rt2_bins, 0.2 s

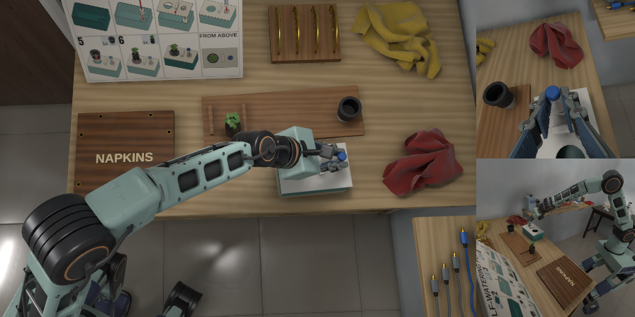R 633 -360 143, 40 -59 -71, -83 -56 0, 18. Base. Camera 318 -257 1105, 22 10 -97, 42 -91 0

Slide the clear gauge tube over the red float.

0 128 127 128 128 128 128 231 128 128 128
